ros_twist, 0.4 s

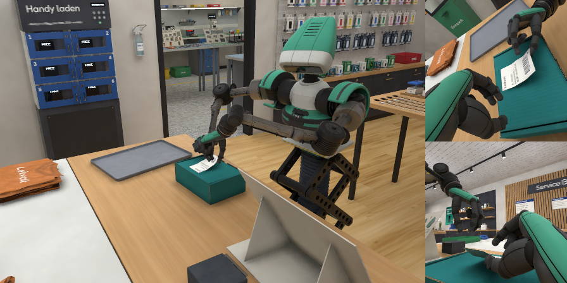R 535 -110 127, 37 87 -33, 64 2 77, 10, tips 15 29 125, 15 63 125, 7 44 74, -10 40 66, -21 39 60. L 600 27 168, 1 -2 -100, -27 96 -2, 24, tips 15 -27 124, 23 -66 125, 6 -67 125, -10 -40 66, -21 -39 59. Base. Camera 1308 1048 706, -53 -77 -35, -82 57 -2

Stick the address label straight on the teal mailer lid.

right_twist: {linear: {x: -0.003, y: 0.000, z: 0.002}, angular: {x: 0.00, y: 0.00, z: 0.00}}
right_gripper: {position: 0.009}
right_thumb: {thumb_x: 0.000, thumb_y: 0.000, thumb_z: 0.000}
right_index: {index_x: 0.000, index_y: 0.000, index_z: 0.000}
right_middle: {middle_x: 0.000, middle_y: 0.000, middle_z: 0.000}
right_ring: {ring_x: 0.000, ring_y: 0.000, ring_z: 0.000}
right_little: {little_x: 0.000, little_y: 0.000, little_z: 0.000}
left_twist: {linear: {x: 0.000, y: 0.000, z: 0.000}, angular: {x: 0.00, y: 0.00, z: 0.00}}
left_gripper: {position: 0.024}
left_thumb: {thumb_x: 0.000, thumb_y: 0.000, thumb_z: 0.000}
left_index: {index_x: 0.000, index_y: 0.000, index_z: 0.000}
left_middle: {middle_x: 0.000, middle_y: 0.000, middle_z: 0.000}
left_ring: {ring_x: 0.000, ring_y: 0.000, ring_z: 0.000}
left_little: {little_x: 0.000, little_y: 0.000, little_z: 0.000}
cmd_vel: {linear: {x: 0.000, y: 0.000}, angular: {z: 0.000}}
